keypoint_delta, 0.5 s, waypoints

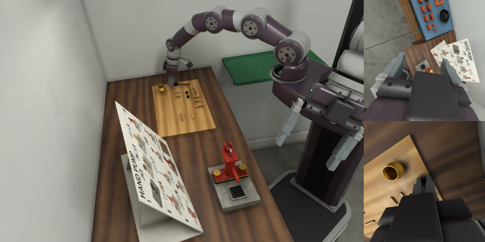R -120 789 1220, -17 99 2, 14 0 99, 12. L 209 412 364, -42 86 -28, -86 -29 41, 94. Base. Camera 815, -5 66 75, 100 8 0

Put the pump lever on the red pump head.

R507456459510501503500501480 L500500500 B500500500
